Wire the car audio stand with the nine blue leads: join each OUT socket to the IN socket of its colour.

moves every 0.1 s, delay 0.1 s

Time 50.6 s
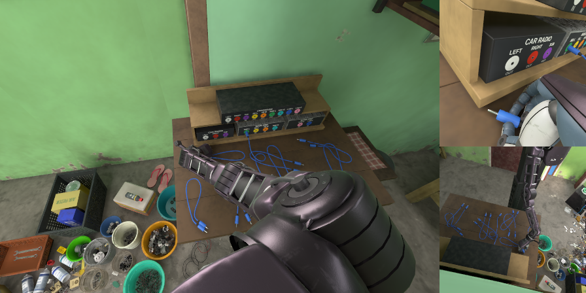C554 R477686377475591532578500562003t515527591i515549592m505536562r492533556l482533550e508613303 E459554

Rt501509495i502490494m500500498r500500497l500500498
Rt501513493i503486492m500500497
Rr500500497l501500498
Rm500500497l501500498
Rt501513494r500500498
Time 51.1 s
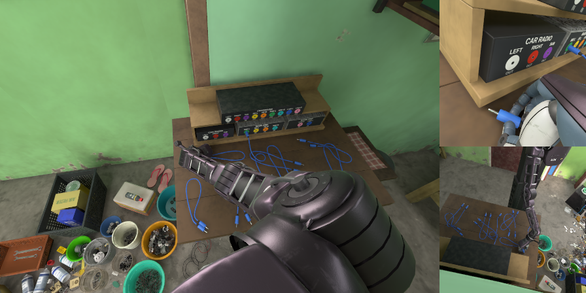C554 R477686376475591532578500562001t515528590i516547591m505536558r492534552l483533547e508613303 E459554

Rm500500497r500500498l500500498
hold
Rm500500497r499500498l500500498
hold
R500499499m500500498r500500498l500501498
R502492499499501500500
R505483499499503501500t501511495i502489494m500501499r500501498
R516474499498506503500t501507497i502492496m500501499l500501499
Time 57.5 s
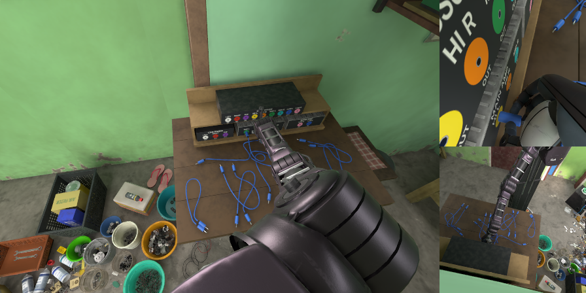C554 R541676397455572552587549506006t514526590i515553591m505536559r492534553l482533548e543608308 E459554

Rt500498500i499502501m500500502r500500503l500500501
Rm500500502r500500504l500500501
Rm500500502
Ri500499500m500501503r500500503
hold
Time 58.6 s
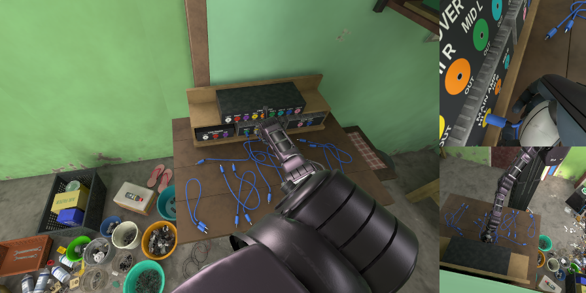C554 R544669388451573547586549514011t514523591i514556592m505537564r491533557l482533550e556610298 E459554

R484489475500471494500
R473495485501468492500
R467499490501466491500
R466500493502466492500
R465500494503466492500
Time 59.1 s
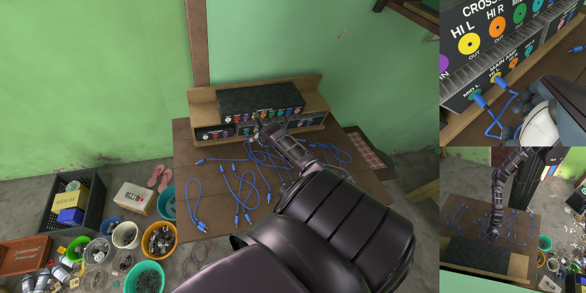C554 R531667379443580518571537560011t514523591i514556592m505537563r492533556l482533550e564607295 E459554

R465500494505467492500
R464501494506468493500
R463501493506467493500e497491515
R463502494507467494500
R464503494507467495500
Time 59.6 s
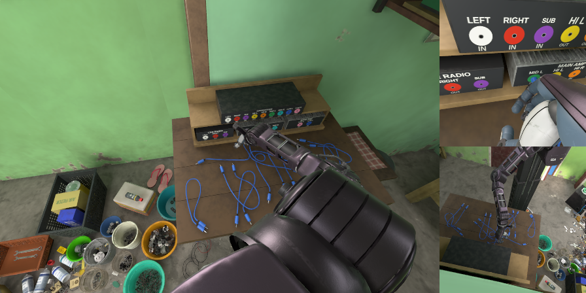C554 R513668375451587495529522593011t514523591i514556592m505537563r492533556l482533550e563604301 E459554

R464503493508467495500
R464503492509467496500
R464504492509467497500
R465507492509468499500
R467510493508471500500
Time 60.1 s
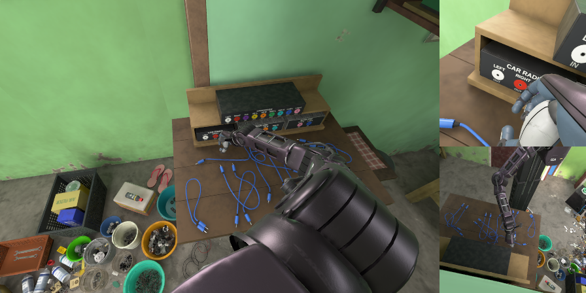C554 R497670372462591484479509597011t514523591i514556592m505537563r492533556l482533550e558602308 E459554

R472513494507476500500
R480516496506483500500
R488515496504489500500
R495508497
hold
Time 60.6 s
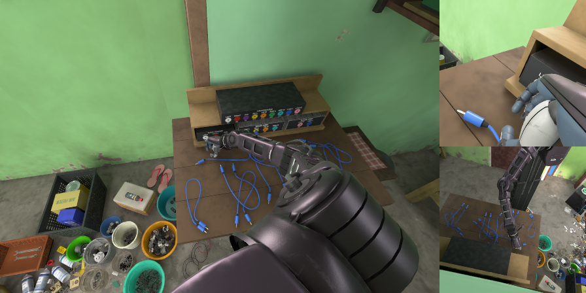C554 R487678370468593481449500586011t514523591i514556592m505537563r492533556l482533550e547604311 E459554

hold
hold
R499499499
R495500496
R487501490
R481503486
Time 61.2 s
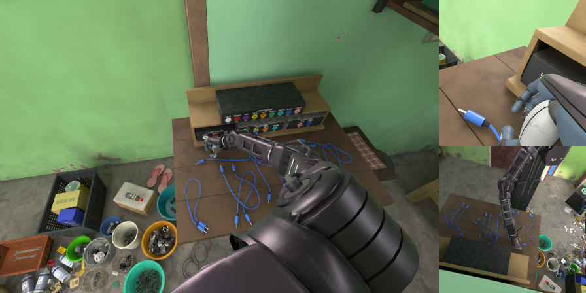C554 R486678369468593481449500586011t514523591i514556592m505537563r492533556l482533550e546605311 E459554

R479506485499500500500
R484510488
R491514493
R497514497
R500512498
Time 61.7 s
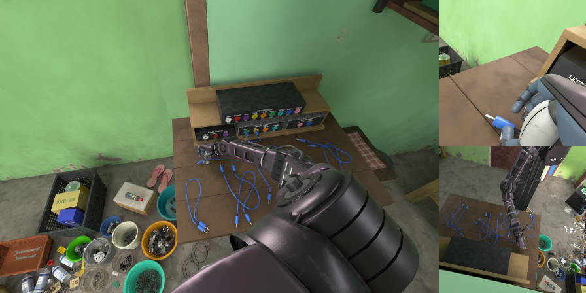C554 R478683364468593480449501586011t514523591i514556592m505537563r492533556l482533550e541608310 E459554

R500508499
hold
hold
hold
Rt500505500i501495500
hold
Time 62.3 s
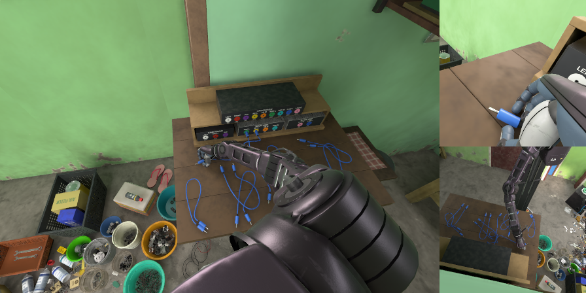C554 R479686364468593480449501586011t514523591i514555592m505537563r492533556l482533550e539609309 E459554

Ri500495500
R500500499i500495500
Ri501495500
Rt500499499i500498499
Rt500504497i501494496m500500498r500500498l500500498
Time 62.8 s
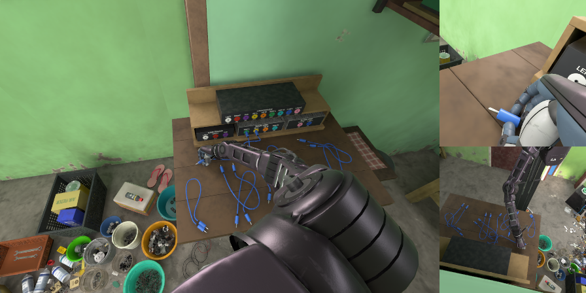C554 R479686364468593480449500586003t515527591i515549592m505537563r492533556l482533550e539609309 E459554

Rt501510494i502490493m500500497r500500497
Rt501510495i502491495
Rt501505498i501496498m500500497r500500497l501500498
Rt501503499i500497499
Rm500500497r500500498l501500498
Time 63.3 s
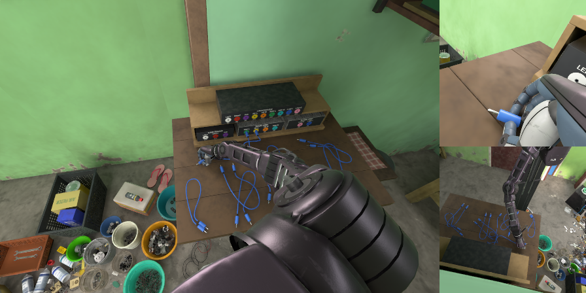C554 R479686364468593480449501586002t515528589i516548591m505537559r492533552l483533547e538609309 E459554

Rr500500498l500500498
Rt501506499i501494498m500500497r500500498
hold
Rm500500498r499501498l500501498
R500495499500501500500m500500498
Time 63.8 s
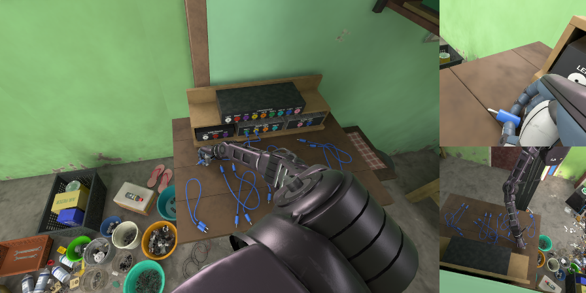C554 R479686364468593480449501586002t515528590i516548592m505537555r492533550l482533545e538609309 E459554

R501488499500502500500
R506480500498506499500
R513474500496512499500
R520472502495519498500t501507497i501493496m500501499r500501499l500501499
R526474504493525498500t501508496i501492495
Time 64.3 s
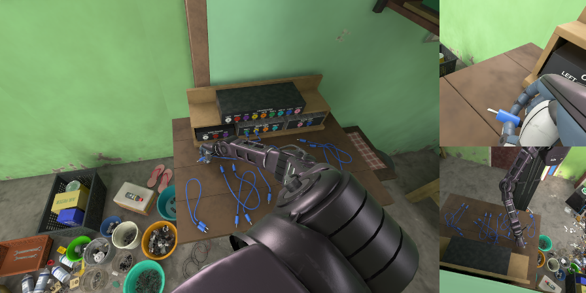C554 R482678365467592481459504591002t515528590i516548592m505537553r491534548l482534544e550606308 E459554

R529478506492529498500t501509495i501491494r500501499
R530482506491530499500t501511495i502490494r500501499
R531485506491530499500t501512495i502489494
R531486505491530500500t501513494i502488493r500501500e514497494
R531487505491531501500
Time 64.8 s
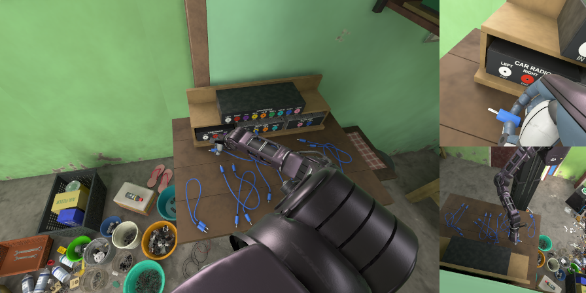C554 R496669368461591485503517598002t515528590i516547591m505538552r492535547l482535543e557606304 E459554

R530487505491530503500i501487492
R531487505492530504500
R531487504492530504500
R531487504492529504500
R530487504493530505500
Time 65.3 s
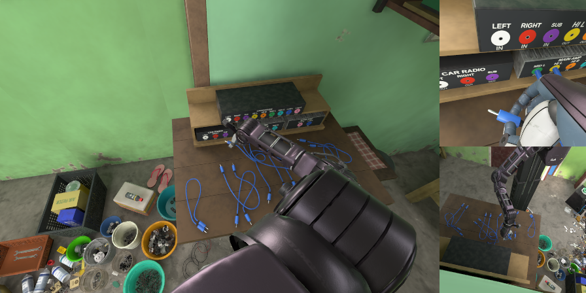C554 R513661371450586496554535576001t514529590i515547591m505538552r492536547l482535543e563605300 E459554

R530487504494530506500
R530488504495530507500e511493498
R530487507495530508500t503511494i502489493e517483506
R529488510496529508500t503510495i502490494e518476511
R526490517497528508500t502506498i501494497e510480513
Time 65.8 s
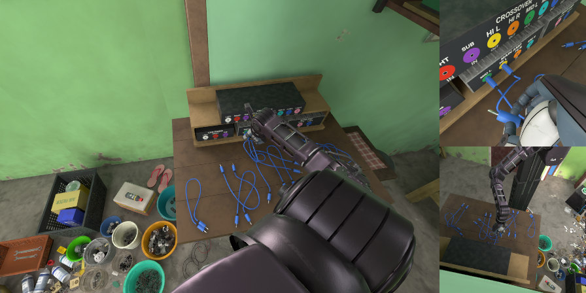C554 R529654375442580517579549536002t515529590i517547592m505538552r492536547l482535543e570599300 E459554

R520493523498524506500t501505498e498488515
R512496526499517505500e491492518
R504498525500510502500e488494518
R500500518500504501500
R499500508500501500500t502506497
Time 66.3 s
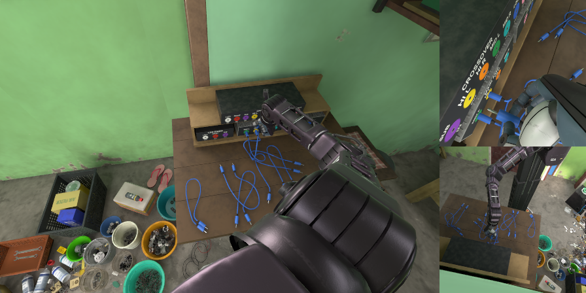C554 R536652387443576533582557509003t515528590i516548592m505538552r492536547l482535543e567595308 E459554

hold
hold
hold
R497502502501500500500
R496504506
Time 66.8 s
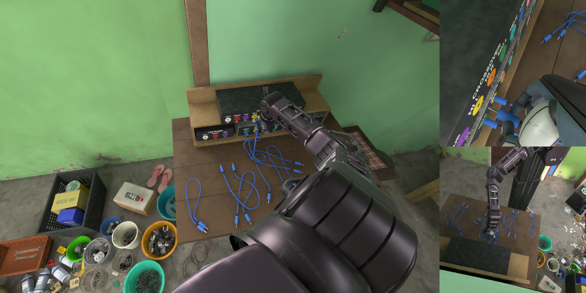C554 R536652388443575533582557509003t516528590i516548592m505538552r492536547l482535543e566595309 E459554

R496503507501500500500
R498500505
R499498502
R500497500
R500496500
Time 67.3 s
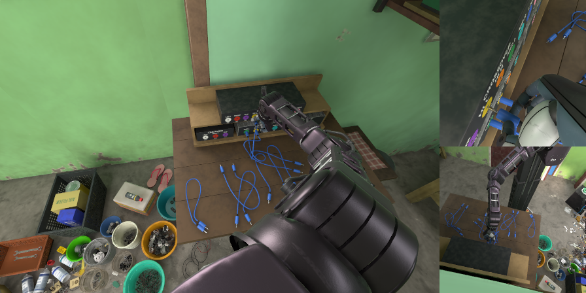C554 R535653391443575534581557509003t516528590i516548592m505538552r492536547l482535543e563595310 E459554

hold
R499498501
R498500502
hold
hold
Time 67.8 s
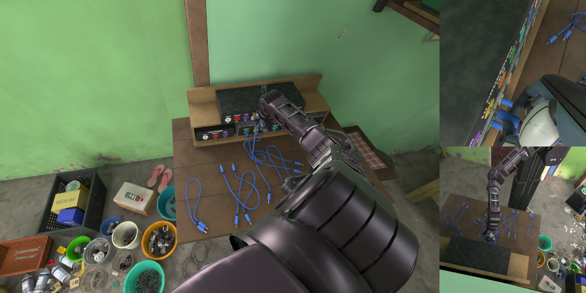C554 R535652392443575534581557509003t516528590i516548592m505538552r492536547l482535543e563595311 E459554

hold
R500499501505502501500t500509497i501491495m500500501
R500499502509505501500t501511495i502489493
R500499501511506502500t501512494i502488492
R499498502511505502500t502512494i503488492
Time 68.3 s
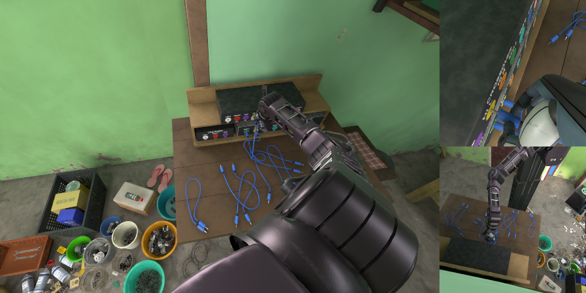C554 R536652392444572540581557510002t515528590i515547592m505538553r492536547l482535543e564596309 E459554

R497498506508503501500t502515493i503486491m500500499
R496498511t503517491i503484489
R496498513t503519489i504482487
R496497512t504521487i505480485
R496499510t505522485i506478482
